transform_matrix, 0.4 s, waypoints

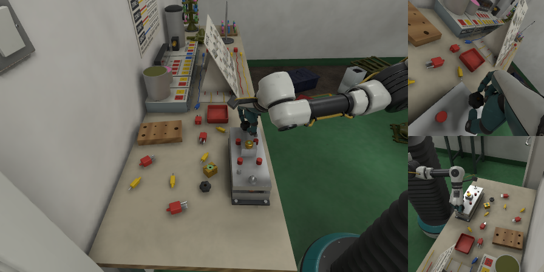R 407 -488 81, 0 0 -100, -6 -100 0, 24, tips 16 20 107, 16 74 107, 6 44 65, -10 41 57, -22 41 51. Base. Camera 701 3 550, -21 -71 -67, -95 32 -4
matrix: 0.998 -0.061 -0.004 0.407 -0.061 -0.998 0.005 -0.488 -0.004 -0.004 -1.000 0.081; gripper: 0.024; thumb: 0.016 0.020 0.107; index: 0.016 0.074 0.107; middle: 0.006 0.044 0.065; ring: -0.010 0.041 0.057; little: -0.022 0.041 0.051
base: 0.000 0.000 0.000

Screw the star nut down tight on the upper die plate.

matrix: 0.571 0.821 -0.001 0.408 0.821 -0.571 0.002 -0.490 0.001 -0.002 -1.000 0.082; gripper: 0.026; thumb: 0.016 0.019 0.106; middle: 0.006 0.044 0.073; ring: -0.010 0.041 0.063; little: -0.021 0.040 0.058
